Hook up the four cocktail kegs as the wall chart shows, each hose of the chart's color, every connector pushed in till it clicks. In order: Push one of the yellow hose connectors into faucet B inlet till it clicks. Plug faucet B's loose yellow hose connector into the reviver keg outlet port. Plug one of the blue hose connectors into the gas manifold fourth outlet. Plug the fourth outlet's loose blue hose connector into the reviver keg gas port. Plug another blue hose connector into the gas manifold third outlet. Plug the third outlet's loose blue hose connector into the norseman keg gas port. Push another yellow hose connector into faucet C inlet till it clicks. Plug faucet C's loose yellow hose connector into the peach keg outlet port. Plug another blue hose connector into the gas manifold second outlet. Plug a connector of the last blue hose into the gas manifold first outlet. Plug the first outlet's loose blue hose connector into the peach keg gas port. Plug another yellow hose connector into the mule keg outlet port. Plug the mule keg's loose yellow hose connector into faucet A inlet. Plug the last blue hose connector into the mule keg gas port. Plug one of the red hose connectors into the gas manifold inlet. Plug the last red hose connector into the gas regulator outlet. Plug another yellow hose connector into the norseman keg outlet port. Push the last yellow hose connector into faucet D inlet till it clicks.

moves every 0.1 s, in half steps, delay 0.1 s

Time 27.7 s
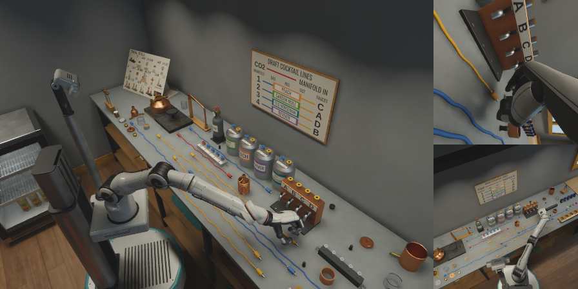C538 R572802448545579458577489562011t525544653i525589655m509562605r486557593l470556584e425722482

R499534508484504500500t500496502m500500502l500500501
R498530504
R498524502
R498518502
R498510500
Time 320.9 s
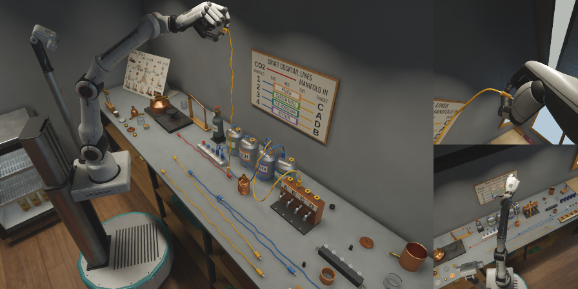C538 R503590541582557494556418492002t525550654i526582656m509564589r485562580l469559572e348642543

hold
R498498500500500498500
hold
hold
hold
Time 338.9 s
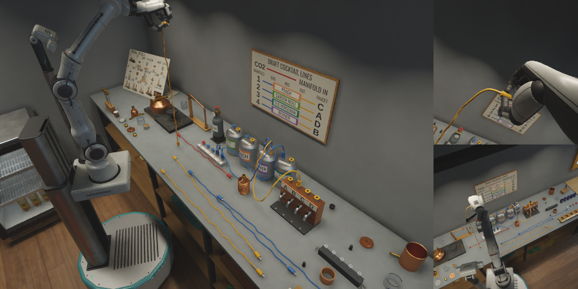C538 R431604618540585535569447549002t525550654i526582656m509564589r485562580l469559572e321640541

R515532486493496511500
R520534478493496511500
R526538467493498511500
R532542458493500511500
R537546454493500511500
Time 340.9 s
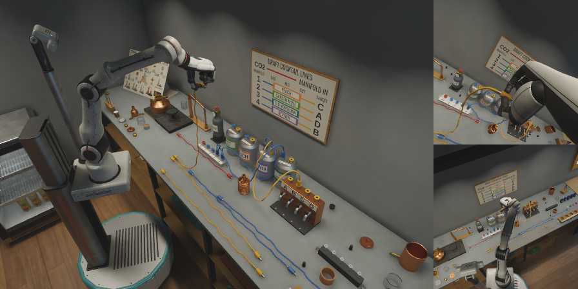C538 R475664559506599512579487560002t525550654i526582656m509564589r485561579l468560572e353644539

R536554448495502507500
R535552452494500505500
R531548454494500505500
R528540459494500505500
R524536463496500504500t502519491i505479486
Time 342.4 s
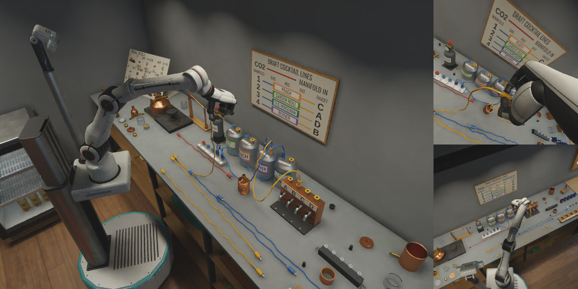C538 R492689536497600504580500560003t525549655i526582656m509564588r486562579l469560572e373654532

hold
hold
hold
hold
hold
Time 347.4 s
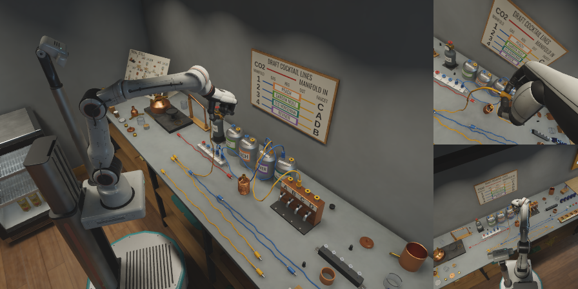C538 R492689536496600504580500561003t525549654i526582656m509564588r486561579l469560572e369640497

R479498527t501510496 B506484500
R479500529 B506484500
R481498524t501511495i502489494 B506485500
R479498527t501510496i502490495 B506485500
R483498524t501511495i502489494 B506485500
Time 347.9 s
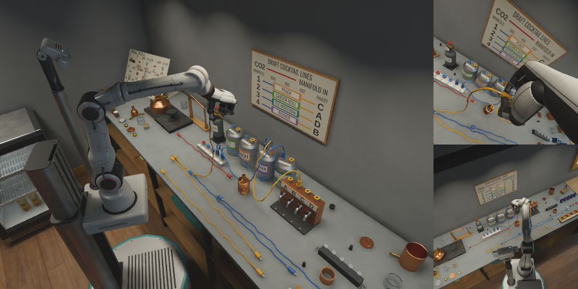C538 R491689536496600504580500561003t525549654i526582656m509564588r486561579l469560572e370640490

R481498524t501510496i502490495 B506485500
R480498522i501490495 B506485500
R481498524 B506485500
R482498522 B505486500
R482498522 B505487500
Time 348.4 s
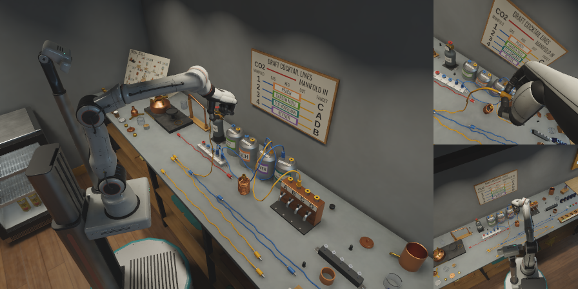C538 R492689536496600504580500561003t525549654i526582656m509564588r486561579l469560572e371640482

R482498522 B505487500
R484498522 B506487500
R484498522 B505487500
R484498520 B505488500
R482498520 B504488500
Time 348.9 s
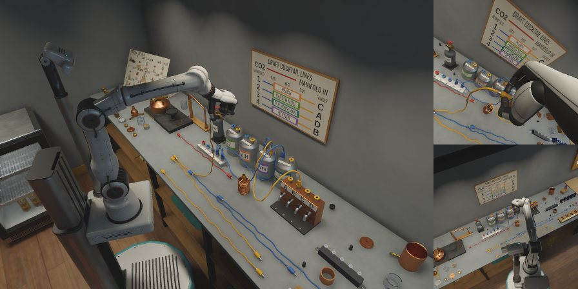C538 R492689536496600504580500561003t525549654i526582656m509564588r486561579l469560572e373640476

R486498518 B505488500
R486498516 B504489499
R488498515 B504490500
R486498516 B504490500
R488498515 B504491500
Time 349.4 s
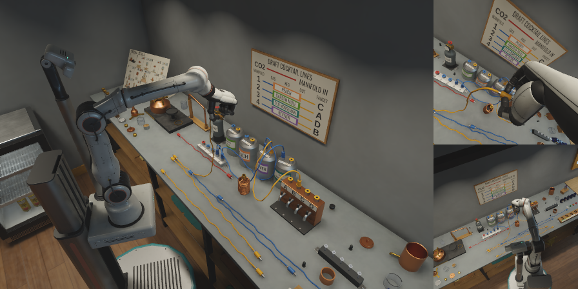C538 R492689536497600504580500561003t525549654i526582656m509564588r486561579l469560572e376640470

R489498513 B503492500
R489500511 B503492500
R489498511 B503492500
R491498511 B503493500
R491498509 B502494500
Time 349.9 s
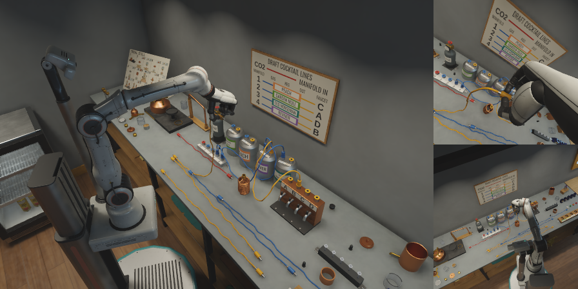C538 R492689536496600504580500561003t525549654i526582656m509564588r486561579l469560572e377640466

R491498509 B502494500
R493498507 B502495500
R495498507 B502495500
R494500505 B502496500
R494498503 B502497500
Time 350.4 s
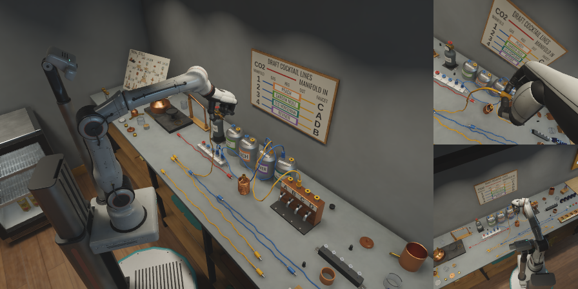C538 R492689535496600504580500561003t525549654i526582656m509564588r486561579l469560572e379640463

R494498503 B501497500
hold
R498498498 B500499500
R498498500
hold
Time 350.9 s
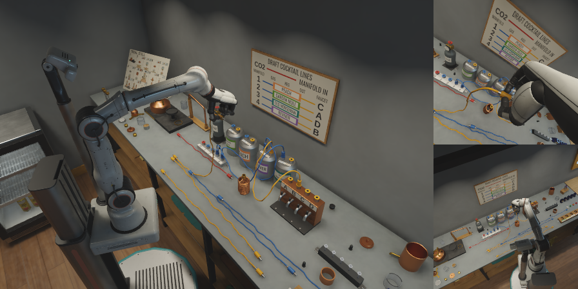C538 R492689535496600504580500561003t525549654i526582656m509564588r486561579l469560572e379640462

hold
hold
R524516467
R549532434
R561542419t501513494i502488494
R560540421t502515493i503486492
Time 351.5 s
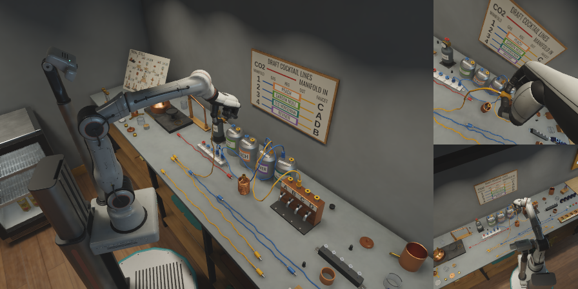C538 R499693527496600504579500561003t525549654i526582656m509564588r486561579l469560572e382640464

R560538423t502517492i503484491
R558538425t503519490i504481489
R556542427t503521489i505479488
R554544427t503522489i505478487
R554550427
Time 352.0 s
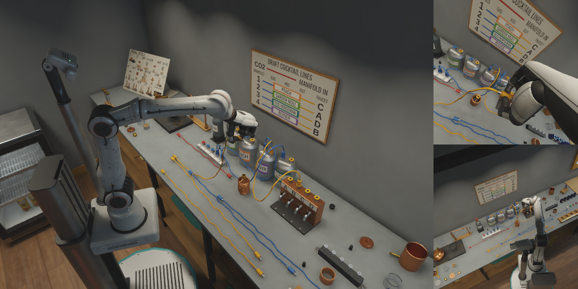C538 R515705507496600505579500561002t525550654i526582656m509564588r486561579l469560572e393641464

R551554432500500498500
R549562432
R547564436498498498500
R544568441
R542572441500498498500
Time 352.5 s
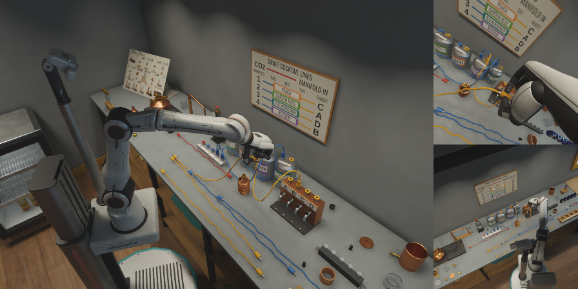C538 R529722489496600504579501562002t525550654i526582656m509564588r486561579l469560572e408644462

R538574443
R536578446
R535578450500498498500
R535580450
R533578452500498498500
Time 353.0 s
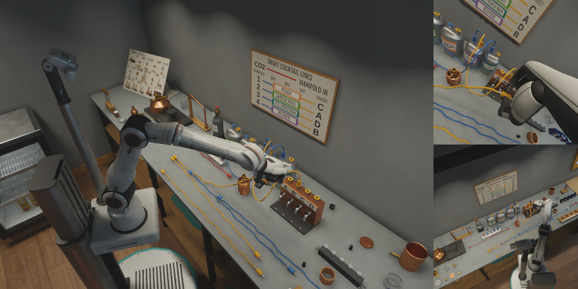C538 R540743474496600505577500563002t525550654i526582656m509564588r486561579l469560572e423651457

R531576454
R529578456498498498500
R530578460
R526576465500498498500
R523574469500498498500
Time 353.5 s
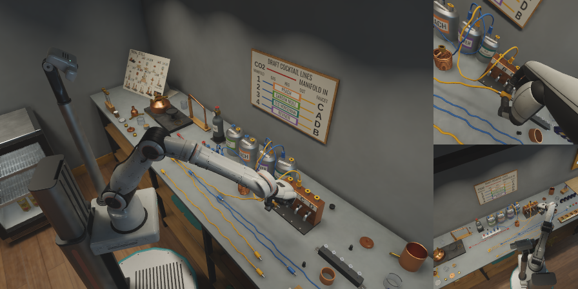C538 R549765462496600504576501565002t525550654i526582656m509564588r486561579l469560572e437662451

R523574471500498498500
R521574475500498498500
R518572478500498498500
R516572480500498498500
R516566482
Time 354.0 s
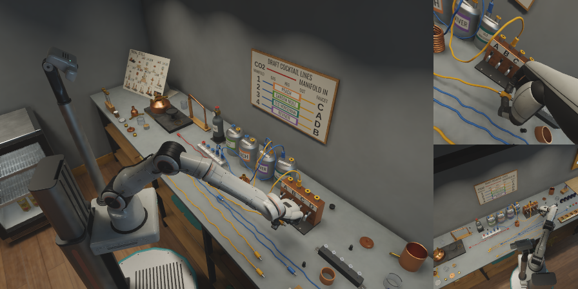C538 R555786455496600505574500567002t525550654i526582656m509564588r486561579l469560572e449675446

R515564486
R511558489
R509554489
R509544489
R509538491
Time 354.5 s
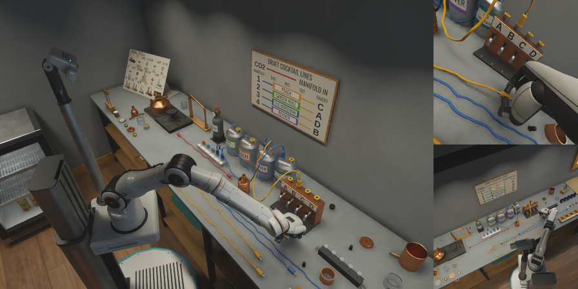C538 R559803451496600505574500567002t525550654i526582656m509564588r486561579l469560572e455686443

R505532493
R502526496
R500514498t502521490i504480488
Rt502517492i504483490m500500499r499501498l500500499
Rt501512495i502487493m500501498l500501498
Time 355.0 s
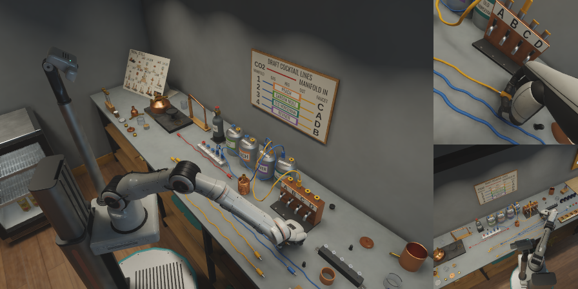C538 R561810449496600505574500567002t525550654i527582656m509564588r486561579l469560572e457690442

Rt501508496i499490494m500500499l500501499
Rt501509496l501500501
Rm500499501r500500501
R498498502
R498496502
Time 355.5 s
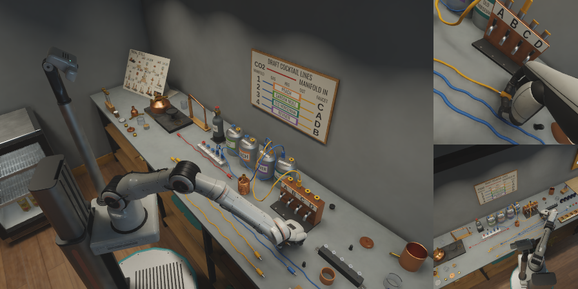C538 R561810449496600504574500567003t524549654i526582656m509564588r485562579l468560571e457690442

R498496502
hold
hold
Rt501507497i501492496m500500501
R498496500t500502499i500497499m500500501
R498494500t500499500i500501500m500500499l500500501
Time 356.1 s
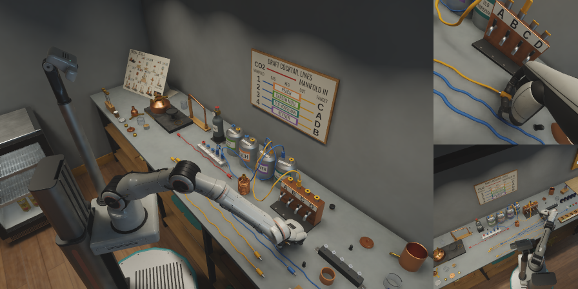C538 R561810450496600504574500567003t524549654i526582656m509564589r485562579l468560571e457690442

R498494500t500499500m500500499l500500501
R498494500t500499500i500502500l501500500
R498494500t500498500i500502500l501500500
Rt500494500i499506500m500499504r500499502l501499502
R498496500t500492500i499509500m500499508r500498504l502496504
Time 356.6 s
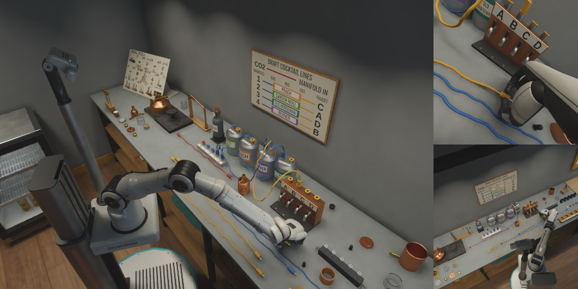C538 R560809450496600504574500567008t524545654i525586656m509564589r485562580l468560572e457690443

R498482500i499508500m500499508r500497509l501498505
R498466500m500500509r500498505l501498508
R498452502m500500508r500497506
R496446502m500499507r500497505l500500504
R494440501500500498500l500500503
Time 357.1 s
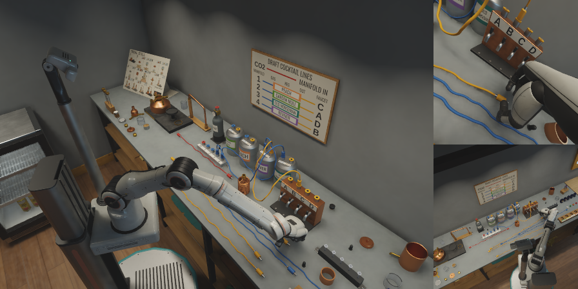C538 R561800450497600504574500567018t524539654i524594656m509562603r486556590l469556582e454684443

R490438499500500496500m500500502r500500503l501500502
R478428498499502494500r500501502
R464414498501504488500l501499501
R448408502500504482500r500501501
R437408511498504480500
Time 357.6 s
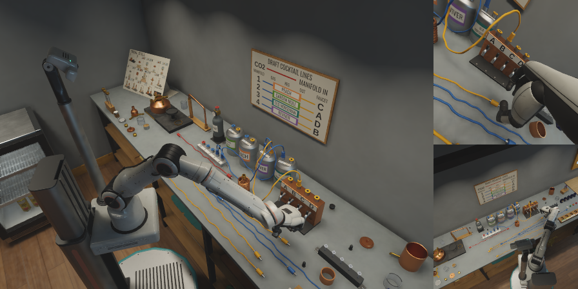C538 R554780449507600504576492565018t524539654i524594656m509562605r486557593l470555584e441666445

R436410525494504483500
R440414539490502487500
R446416554489500491500
R453418566487498493500
R460424575486498498500
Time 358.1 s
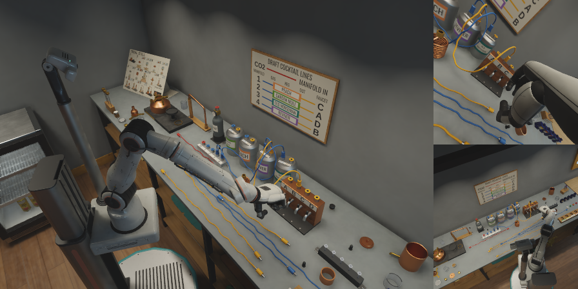C538 R540757460521598495575487564018t524539654i524594656m509562605r486557594l470555585e415647456

R465426582484498498500
R470436588484496498500
R473444596484496500500
R475456601484496498500
R476464605483496496500
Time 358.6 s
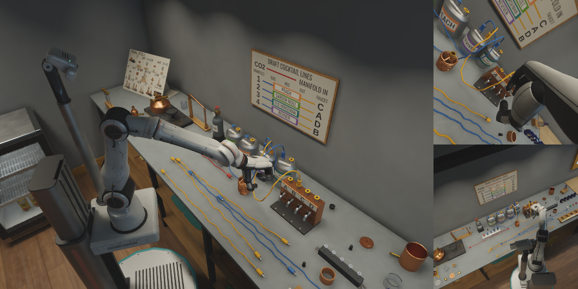C538 R532740484524595480573495568018t524539654i524594656m509562605r486557594l470555585e399642464

R476472605485498496500
R477474603487498493500
R480476587489498493500
R480474571491498493500
R482472550495498494500
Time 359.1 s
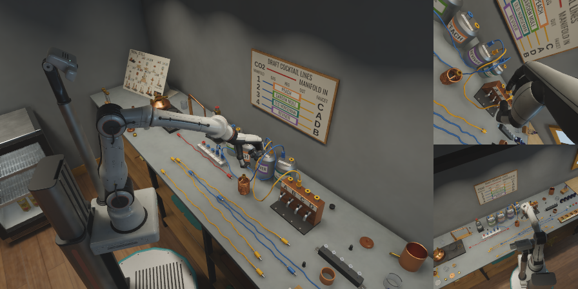C538 R526733509530590469572500569018t524539654i524594656m509562605r486557594l470555585e394641468

R484474534498498496500
R490484517
hold
hold
hold
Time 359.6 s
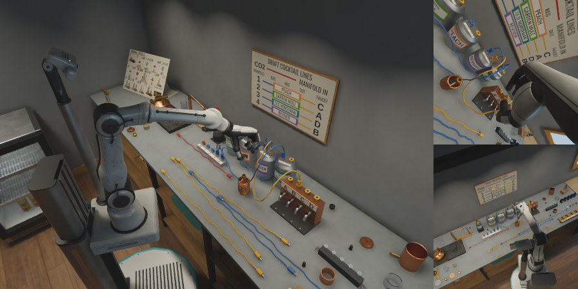C538 R524730514532589468571500570018t524539654i524594656m509562605r486557594l470555585e392641468

R498498498
hold
hold
R498500496
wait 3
B500497500
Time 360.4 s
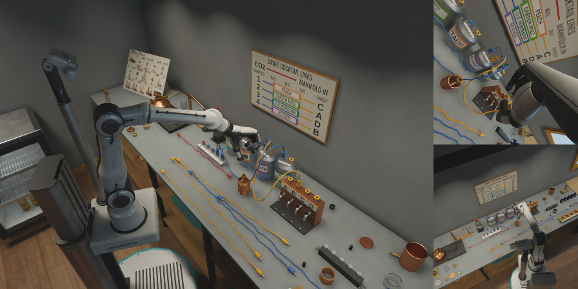C538 R524730514532589468571500570018t524539654i524594656m509562605r486557594l470555585e392641468

B502489500
B504478500
B506467500
B508457500
B509449500
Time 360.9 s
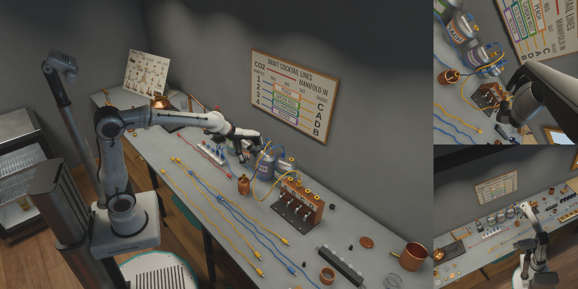C538 R528730503532589468571500570018t524539654i524594656m509562605r486557594l470555585e397641455

B510442500
B511437500
B511436500
B511436500
B511439500
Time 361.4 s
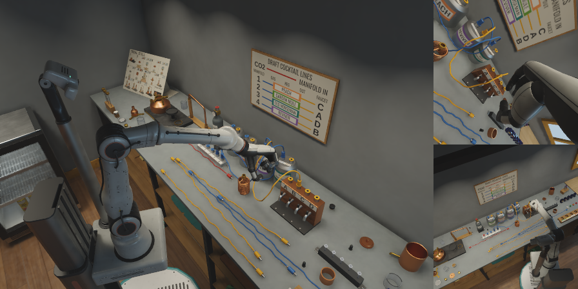C538 R541730472532589468571500570018t524539654i524594656m509562605r486557594l470555585e410641424

B510442500
B509450500
B507458500
B506467500
B504477500
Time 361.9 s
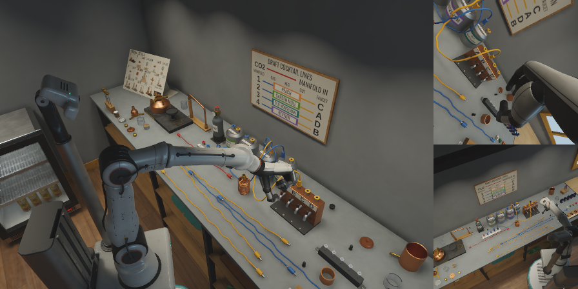C538 R552730446532589468571499570018t524539654i524594656m509562605r486557594l470555585e420641400

B502489500
hold
hold
R498500500 B500500500
R500504496e500506500
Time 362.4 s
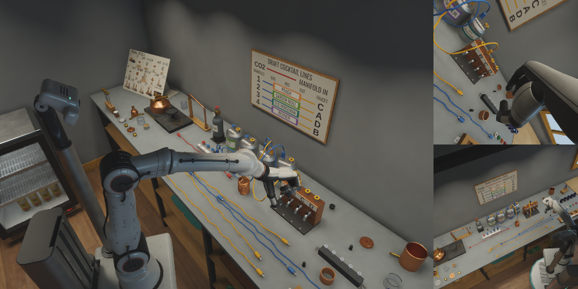C538 R553730443532589468571499570018t524539654i524594656m509562605r486557594l470555585e421641397

R500514496e500516500
R498524498e500526500
R498532500e500534500
R498540498e500540500
R498548498e502544500
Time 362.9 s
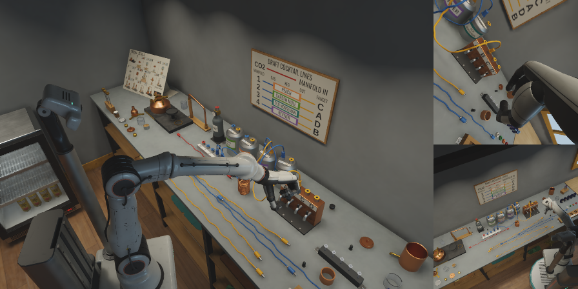C538 R554736443532589468571500570018t524539654i524594656m509562605r486557594l470555585e422648397

R498548498e502542500
R500542498e500540500
R500542498e500540500
R498538498e500542500
R498538498e498542500
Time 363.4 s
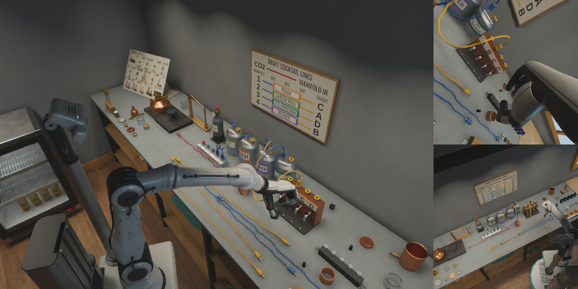C538 R554749443532589468571500570018t524539654i524594656m509562605r486557594l470555585e422659397

R498540498e500542500
R498538498e500540500
R498538498e500540500
R500538498e500540500
R500542498e502542500
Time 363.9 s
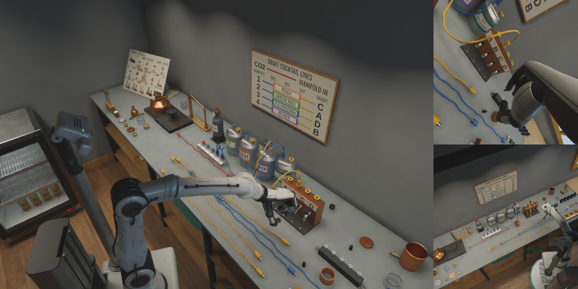C538 R553760443532589468571500570018t524539654i524594656m509562605r486557594l470555585e422671397

R500538498e500542500
R498538498e500542500
R498538498e500542500
R498540498e500542500
R498540498e500542500
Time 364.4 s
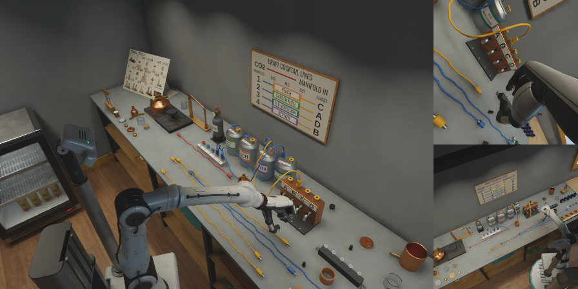C538 R554772442532589468571500570018t524539654i524594656m509562605r486557594l470555585e422682397

R498540498e500542500
R500540500e500542500
R500540500e500542500
R498540498e500542500
R498538498e500540500
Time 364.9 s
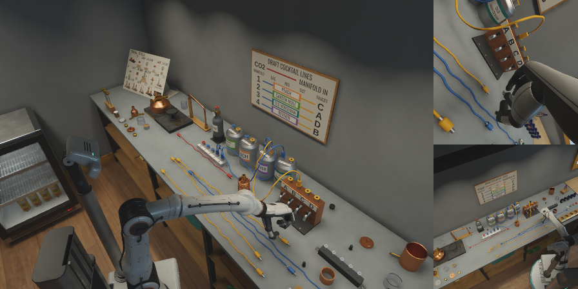C538 R554783443532589468571500570018t524539654i524594656m509562605r486557594l470555585e422694397

R498534498e498540500
R500528498e498540498
R500516498e498528498
hold
hold
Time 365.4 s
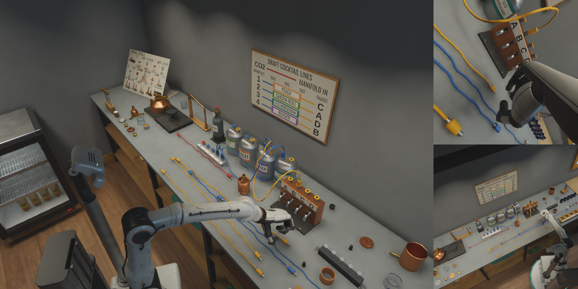C538 R554791442532589468571500570018t524539654i524594656m509562605r486557594l470555585e421702397

hold
hold
hold
R513498511
R529496523498500502500
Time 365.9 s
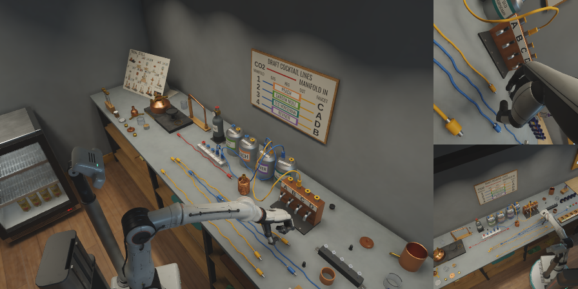C538 R555791443532589468571499570018t524539654i524594656m509562605r486557594l470555585e423702398

R533502528
R531510525500500498500
R518522514502500498500
R507528505
R500520500
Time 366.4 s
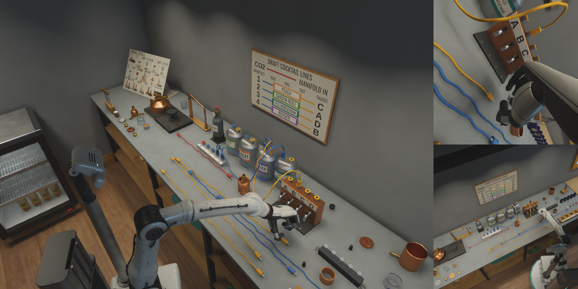C538 R561795449531589467572501570018t524539654i524594656m509562605r486557594l470555585e431704402

hold
hold
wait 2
R500498498
R500498496
hold
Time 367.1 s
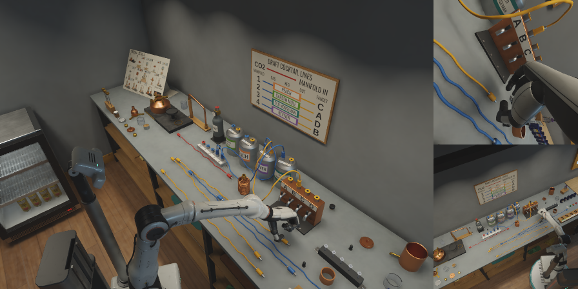C538 R561796449531589468571500570018t524539654i524594656m509562605r486557594l470555585e431704402

R500498498
hold
hold
R498510498493504493500t500501500i500498499
R498520498487508487500t500505499i500495498m500500498r500500497l500501498
R496526502482508484500t500502500i500498500m499500500r500500499l501500500
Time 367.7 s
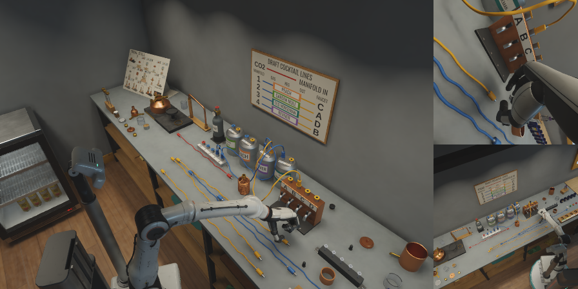C538 R562798448534586463573500568015t524541654i524592655m509562604r486557593l470556584e431704403

R498526502482508484500t500499501i500501501r500500501l500500501
R498530504482506484500m500500502
R500530504484506486500
R500532502491504489500
R498534500
